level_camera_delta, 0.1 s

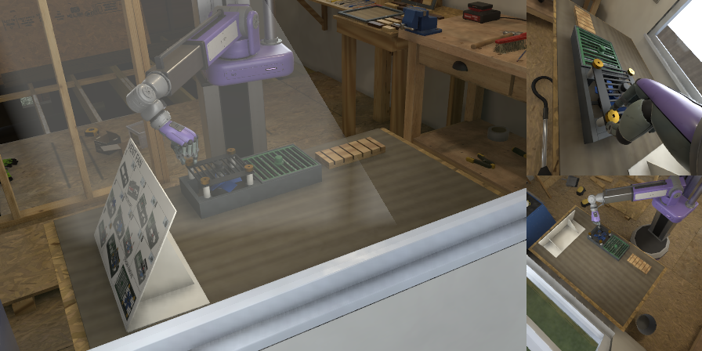R -276 750 1503, 1 100 0, 96 -1 -27, 2, tips 10 32 121, 17 66 123, 7 32 70, -8 28 64, -18 31 57. Base. Camera 870, -3 48 88, 100 7 0

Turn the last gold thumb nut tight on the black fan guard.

R499500500500501500501t500499500i500500500m500500500r500501500l501500500 B500500500
